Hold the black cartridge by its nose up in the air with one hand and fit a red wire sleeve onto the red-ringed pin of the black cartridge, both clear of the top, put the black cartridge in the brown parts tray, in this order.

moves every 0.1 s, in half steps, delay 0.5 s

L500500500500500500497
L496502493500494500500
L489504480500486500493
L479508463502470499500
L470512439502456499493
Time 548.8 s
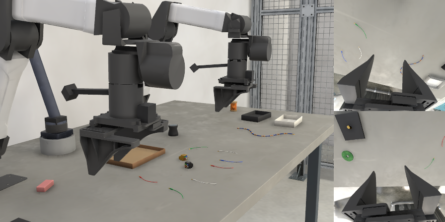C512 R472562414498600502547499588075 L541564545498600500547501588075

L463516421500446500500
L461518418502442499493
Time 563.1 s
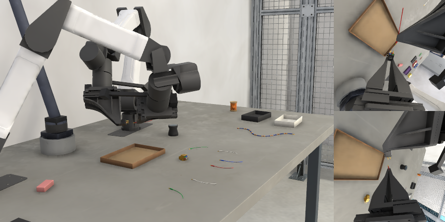C512 R478562513489563577494423563001 L465564509505578438505437422010

hold
R501498502
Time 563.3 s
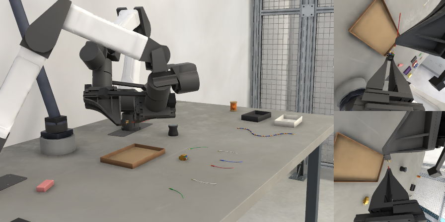C512 R477562514488563577494422563001 L465564509505578438505437422010

hold
L500500500500500500500
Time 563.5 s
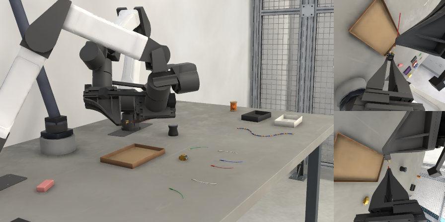C512 R477562514488563577494423563001 L465564509505578438505437422010

hold
R500500500500498497500 L503500500500498500500
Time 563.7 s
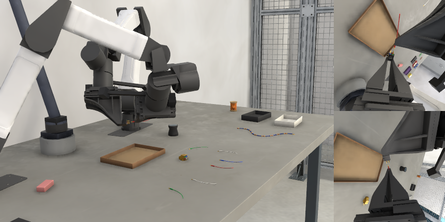C512 R478562514488563577494423563001 L465564509505578438505438422010

R500500500501496494500
R498500501501494494500 L504500499498496501500
R500502497501496494500 L504500499500496503500
R502500499
R500500503500498497500 L503500500500498500500
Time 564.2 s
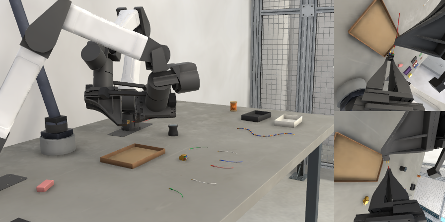C512 R478562514489563577495422563001 L465564509505578438504438422010

R500500500
hold
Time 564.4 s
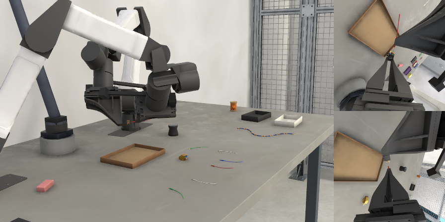C512 R478562514489563577493422563001 L465564509505578438505438422010

hold
hold
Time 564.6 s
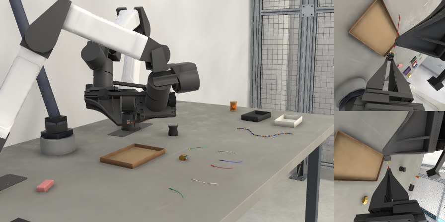C512 R478562513489563577490422562001 L466564509505578438506437422010

L503500500500498500500
L506500501500496500500
L507500499
L510500500500496500500
L512500498500496500500
hold
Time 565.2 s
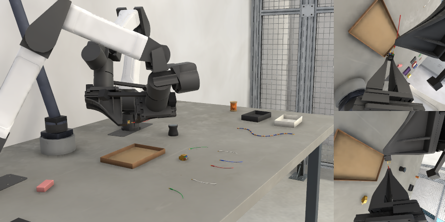C512 R478562513489563577490422562001 L466564509505578438507437422010

hold
L506500501
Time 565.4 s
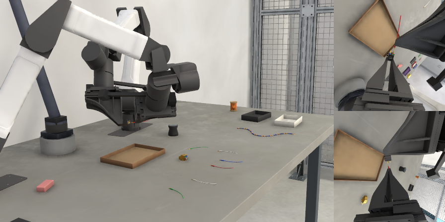C512 R478562513489563577490422562001 L466564509505578438508437422010

hold
R497500500
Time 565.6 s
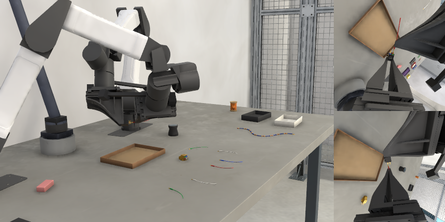C512 R478562514489563577490422562001 L467564509506578438508437422010

R490500500498498504500 L510500502502496496500
R483500498498498510500 L518502506502496493500
R476500499497498515500 L525502508504494489500
R469500500497498518500 L532502510504490486500
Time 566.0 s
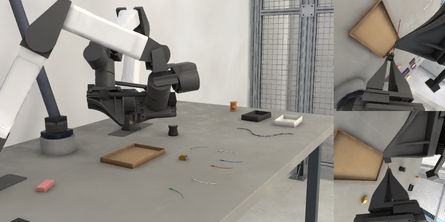C512 R478562514488563577490422562001 L467564509506578438509437422010

R463500499497496521500 L539500512503488485500
R456502500496496524500 L543500514504486483500
R452502501496496527500 L547500516503484482500
R449502501 L549500519
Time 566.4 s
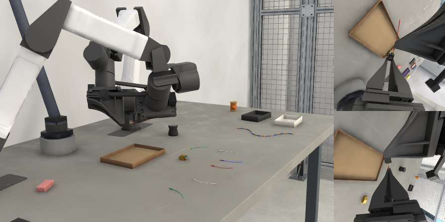C512 R477562514487563577490422562001 L468564509506578438508438422010

L551500518505484481500
R448502499494498528500
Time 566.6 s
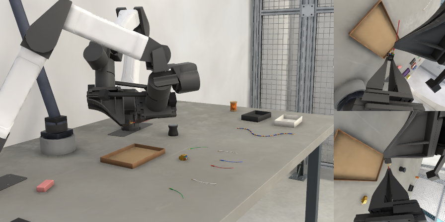C512 R477562514487563577490422562001 L468564509507578438507438422010

L548498517503482482500
hold
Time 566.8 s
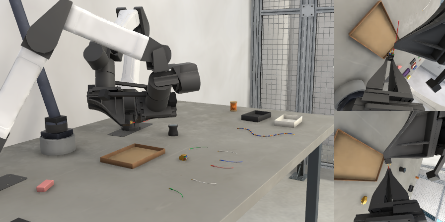C512 R477562514487563577490422562001 L468564509507578438507438422010

hold
R442498499494494528500 L552496516
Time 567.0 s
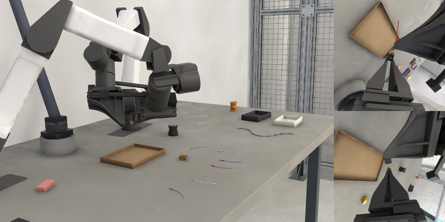C512 R477562514487563577490422562001 L468565509507578438507438422010

R439498498494494531500 L557496518503482479500
R439496498494496531500 L557496518503480479500
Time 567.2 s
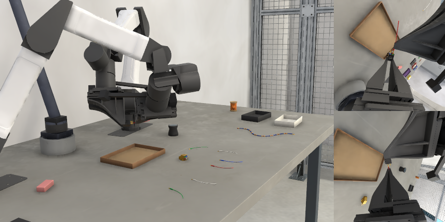C512 R477563514487563577491422562001 L468565509507578438507438422010

R439496498494500531500 L557496518503476479500
R439498498494500534500 L555494517504476476500
R439498498494500534500 L555494517504476473500
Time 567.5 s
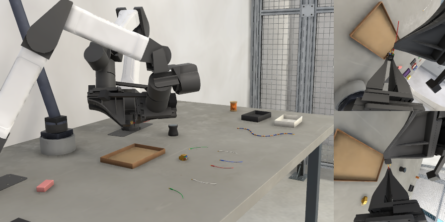C512 R477563514487563577491422562001 L468565509507579438507438422010

R441496497494498536500 L557492518504478473500
R442496496494496536500 L554492518504482473500
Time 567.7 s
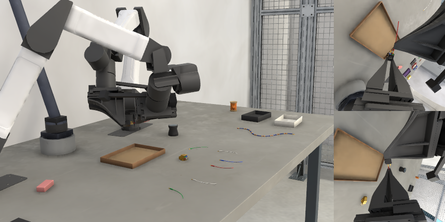C512 R477563514487563577490422562001 L468565509507579439507438422010

R443496497494494536500 L552494519
R445496499494492534500 L553496521504486476500
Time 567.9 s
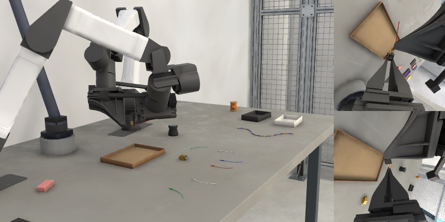C512 R477563514488563577491422562001 L468565509508579439508439421010

R445496499494492531500 L553496521503486479500
R445496499494492528500 L553496521503486482500
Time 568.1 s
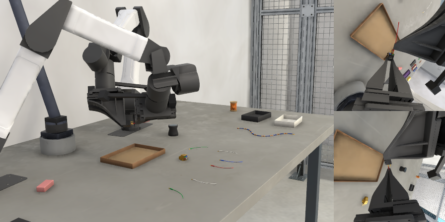C512 R477563514488563577492422562001 L469565509510579439508439421010

R443496500496496527500 L553496521504482483500
R443498500496500529500 L552496522505478481500
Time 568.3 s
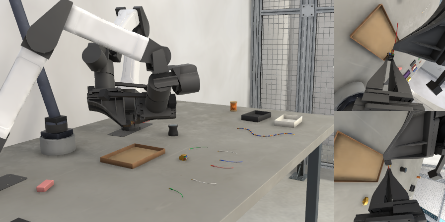C512 R477563514486563576493423563001 L469565509510579439507438422010

L551496520
L552494519503480479500
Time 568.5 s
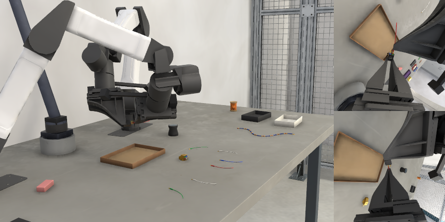C512 R477563514484563576492423563001 L469565509510578439505438422010

hold
hold
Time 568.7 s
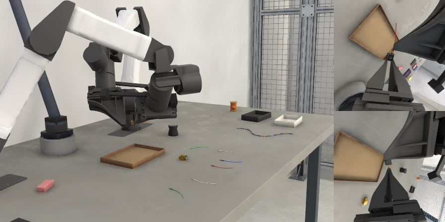C512 R477563514485563576491423563001 L469565509509578439506438422010

R463496497496498517500 L533494509501488486500
R483496496498500507500 L514496501501496494500
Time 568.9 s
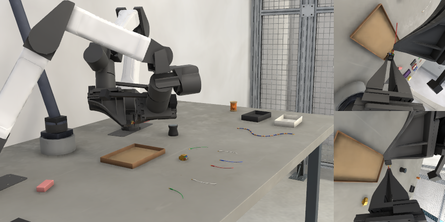C512 R477563514485563577493422562001 L469565509509579439507438422010

R495498497500500500500 L503496497499500498500
R502498499500500497500 L496496495498502501500
R502498499 L495498497
L497496497498500501500
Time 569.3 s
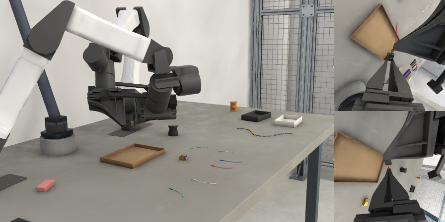C512 R477563514486563576493422562001 L468565509509579439506438422010

hold
R501496502
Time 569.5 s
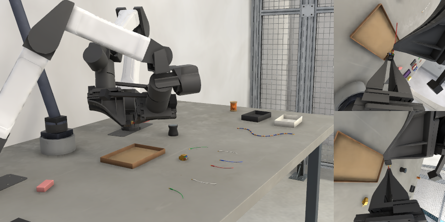C512 R478563513487563577492422562001 L468565509508578439506438422010

L496498495
R499496498500500500500 L500498497498500501500
R494498499498500501510 L503498497500498500500
R496498498498500501507
L502498499
R497496500
R498496501500500500503
R503496500
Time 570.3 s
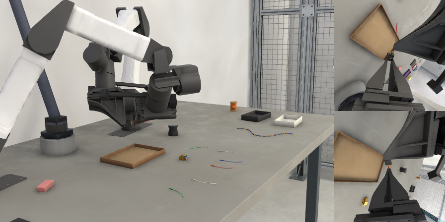C512 R477563514486563576492422563008 L468565509509579439506438422010

R504496499500500500505
R506494501
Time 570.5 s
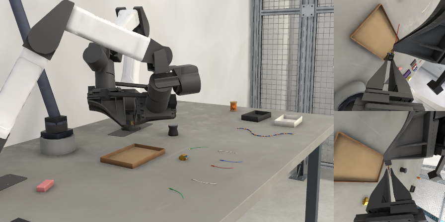C512 R477563514486563576493423563007 L468565509509579439506438422010

R506494495
R507492489
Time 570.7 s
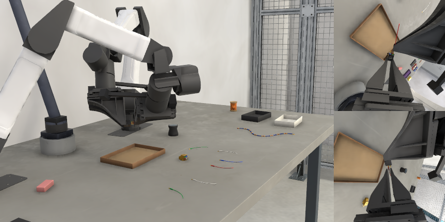C512 R477563514486563576493423563009 L468565509509579439506438422010

R509488477498500501507 L502498499500500500500
R518486456493504498500 L502506493513498503500
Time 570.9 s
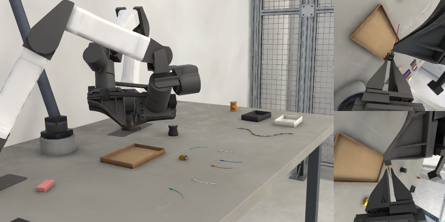C512 R478562513486563576493422563014 L468565509509579439506438422010

R531484433486508496504 L501518489529498504500
R539492416478512495500 L501532479553494511500
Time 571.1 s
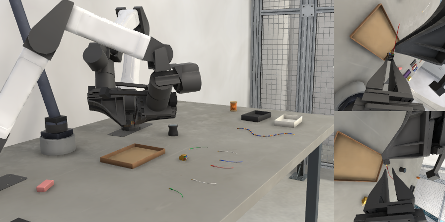C512 R478562513486563576492422563014 L468565509509579439506438422010

R545498403471516493503 L500544474571490517500
R545502401466518494500 L500552474571488520500
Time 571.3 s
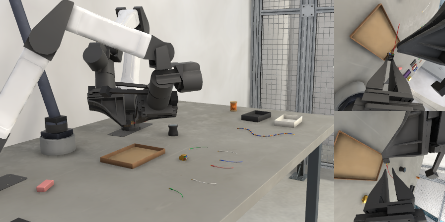C512 R479560511486563576493423563021 L468565509509579439506438422010

R545502403466518494500 L500558484562486519500
R534504425473514496500 L503560495543488514500
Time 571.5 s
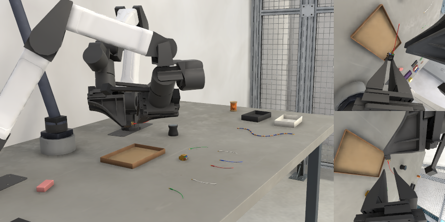C512 R481559505489567574493426566025 L469567508508584446508446416010

R525504446482510500500 L506558498524494507500
R513504471490506500500 L503546500510498502500
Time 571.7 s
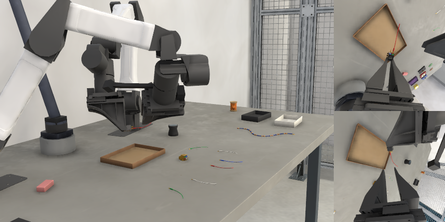C512 R486558495494574567495432574028 L468570505504594467513467406010

R505502488 L502536499
L502528499
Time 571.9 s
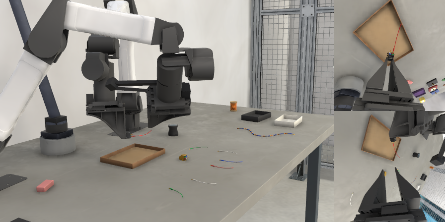C512 R490558486500581558498442581028 L468576503499599488518489402010

L501522502
R500502497
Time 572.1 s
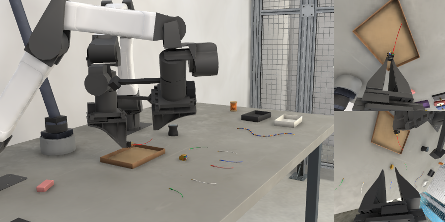C512 R493559480503585553501447585028 L469582502496600497520498402010

hold
hold
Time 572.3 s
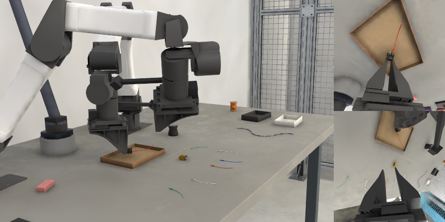C512 R494559479504586551502449586028 L469584502496600499520499402010

L498510501501500502510
L498510501501500502516
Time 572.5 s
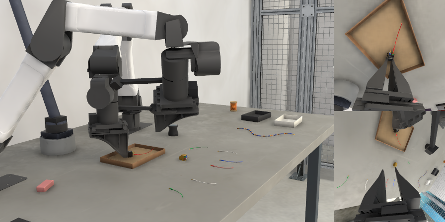C512 R494559479504586551502449586028 L469586502496600498521499402010

hold
L501506502
L500500503
L498490501500500500504
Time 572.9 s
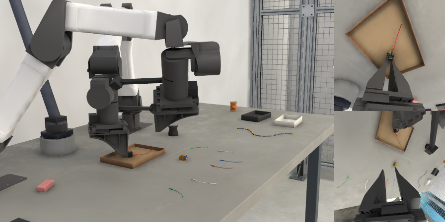C512 R494559479504586551502449586028 L468586502496600498520499402012

L500466500
L500438497
